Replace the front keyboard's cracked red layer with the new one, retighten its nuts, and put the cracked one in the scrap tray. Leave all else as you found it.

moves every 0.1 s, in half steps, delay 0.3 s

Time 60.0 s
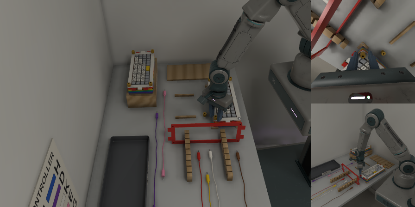C543 R544735470500600500441500581026e586599464

R500500500500522500500
hold
hold
R500500500500494500474
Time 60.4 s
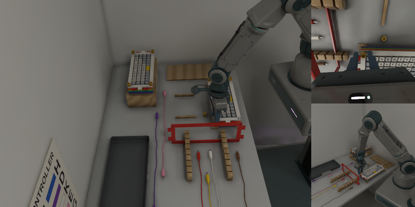C543 R544735470500600500493500600026e587601459

R500500500500482500500
R500500500500448500500
R500500500502414500500e490490537
R500500500502398498500
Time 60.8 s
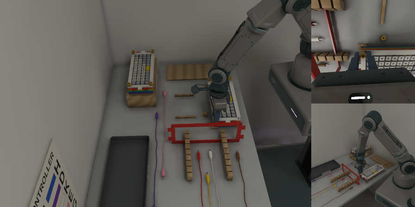C543 R544735470500600500491500600013e587601459

R500500500500394498500
R500500500500394498500
R500500500500394500500
R500500500500394500500
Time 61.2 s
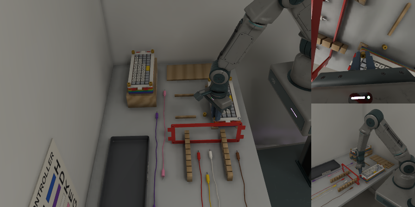C543 R544735470500600500435500576013e585599467

R500500500500394498500
R500500500500394498500
R500500500500396498500
R500500500500396498500
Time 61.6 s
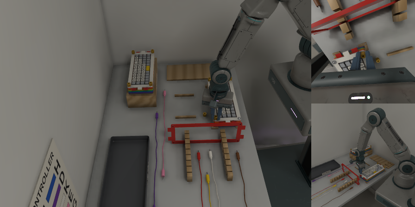C543 R544735470500600500401500516013e583598473

R500500500500394498500
R500500500498394498500
R500500500498396498500
R500500500500396498500
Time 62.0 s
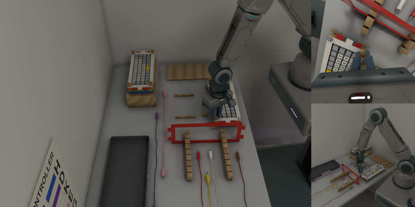C543 R544735470500600500425500434013e581597481

R500500500500394500500
R500500500500394498500e487506543
R500500500500394498500
R500500500500394500500
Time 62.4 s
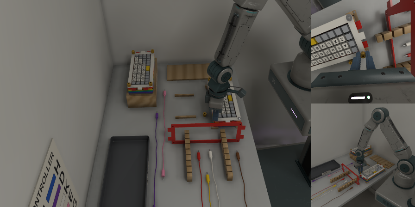C543 R543735470500600500493500400013e579598489

R500500500500394500500
R500500500500396498500
R500502500498396498500
R500502500498394500500
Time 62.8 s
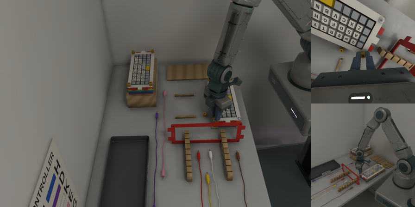C543 R543734470500600500559500419013e577599496

R500502500498394500500
R500502500500394500500
R500502500500394498500
R500502500498396498500e484524550
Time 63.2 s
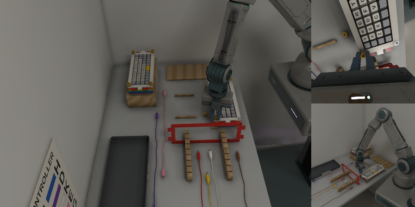C543 R543734470500600500599500484013e575601504

R500502500498396498500
R500502500498394498500
R500502500498394500500
R500502498498394500500
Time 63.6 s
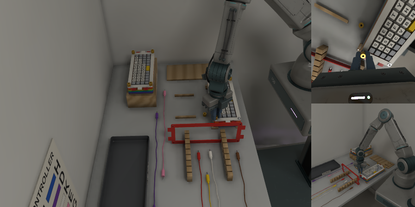C543 R543734470500600500575500566013e571606516

R500502498498394498500
R500502498498394498500e487532543
R500502498498400500500
R500502498498438500500
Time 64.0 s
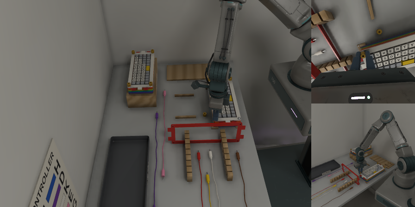C543 R543734470500600500506500600013e569611524

R500502498500478500500
hold
hold
R500502500500506500513
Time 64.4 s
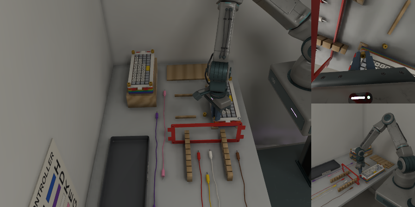C543 R543734470500600500452500587013e568615528

R500502500500518500500
R500502500500554500500
R502500498500588500500e508480475
R502500498500604500500
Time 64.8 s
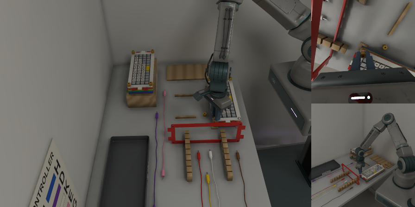C543 R543734470500600500452500588018e568615528

R500500500502606500500
R500498502502606500500
R500498500500606500500
R500500500500606500500
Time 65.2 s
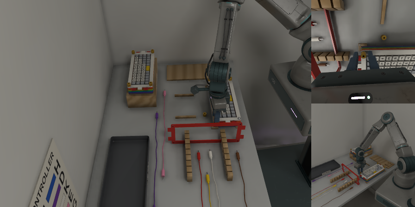C543 R543734470500600500505500600026e569611523

R500500500502606500500e510480461
R500500500502606500500
R500500500502606502500
R500500500500606502500
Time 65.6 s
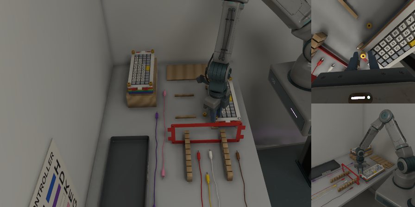C543 R543734470500600500580500560026e572605513

R500498500500606500500
R500498502500606500500
R500500500502606500500
R500500498500606500500
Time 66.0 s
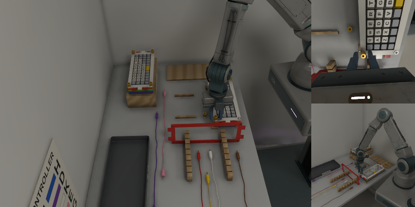C543 R543735470500600500599500485026e575601504

R500500500500606500500e509492469
R500500502500604500500
R500500500502604500500
R500498500502606502500
